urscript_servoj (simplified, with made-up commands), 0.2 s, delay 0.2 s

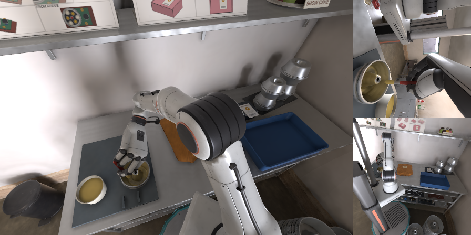R joints -60 36 92 -89 -130 30, 111 488 1054, -67 35 -65, -59 -79 18, 7, tips 21 51 176, 34 78 178, 9 79 179, -14 61 79, -32 60 72. Torso joints 583. Base. Head 26 50. Camera 10 193 1645, 58 28 -77, 44 -90 0
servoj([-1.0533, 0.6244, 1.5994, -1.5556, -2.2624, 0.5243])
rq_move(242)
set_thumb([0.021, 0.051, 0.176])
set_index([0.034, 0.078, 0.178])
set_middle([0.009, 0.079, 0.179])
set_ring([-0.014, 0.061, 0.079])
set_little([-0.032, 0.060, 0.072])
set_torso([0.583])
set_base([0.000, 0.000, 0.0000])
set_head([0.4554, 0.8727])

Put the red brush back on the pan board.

servoj([-1.0677, 0.5874, 1.5854, -1.4975, -2.3392, 0.6394])
rq_move(255)
set_thumb([0.026, 0.071, 0.170])
set_index([0.030, 0.065, 0.173])
set_middle([0.008, 0.072, 0.175])
set_little([-0.031, 0.060, 0.072])
set_base([0.000, 0.000, 0.0002])
